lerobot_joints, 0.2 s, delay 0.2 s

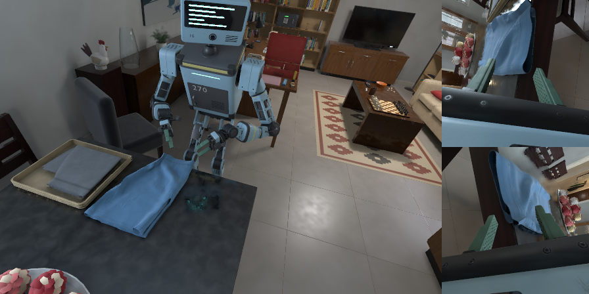R joints 23 25 -28 127 -163 41 -71, 463 -82 840, 75 56 -35, 43 -2 90, 64. L joints 27 34 -33 127 -163 37 -63, 463 94 841, 73 -58 -35, -42 1 -91, 64. Torso joints 411. Base. Camera 1375 422 1610, -78 -18 -60, -30 95 10
{"right_j1.pos": 22.5, "right_j2.pos": 24.7, "right_j3.pos": -28.1, "right_j4.pos": 126.8, "right_j5.pos": -162.8, "right_j6.pos": 40.5, "right_j7.pos": -70.5, "right_grip.pos": 58, "left_j1.pos": 26.9, "left_j2.pos": 34.0, "left_j3.pos": -33.1, "left_j4.pos": 126.9, "left_j5.pos": -162.7, "left_j6.pos": 36.5, "left_j7.pos": -62.5, "left_grip.pos": 58, "t1.pos": 411.2, "forward.pos": 0.0, "left.pos": 0.0, "turn_left.pos": 0.0}

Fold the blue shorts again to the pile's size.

{"right_j1.pos": 17.8, "right_j2.pos": 21.4, "right_j3.pos": -27.1, "right_j4.pos": 116.5, "right_j5.pos": -162.6, "right_j6.pos": 20.0, "right_j7.pos": -83.8, "right_grip.pos": 58, "left_j1.pos": 20.5, "left_j2.pos": 28.0, "left_j3.pos": -30.2, "left_j4.pos": 116.7, "left_j5.pos": -162.9, "left_j6.pos": 17.9, "left_j7.pos": -78.6, "left_grip.pos": 58, "t1.pos": 410.9, "forward.pos": 0.1, "left.pos": 0.0, "turn_left.pos": 0.0}
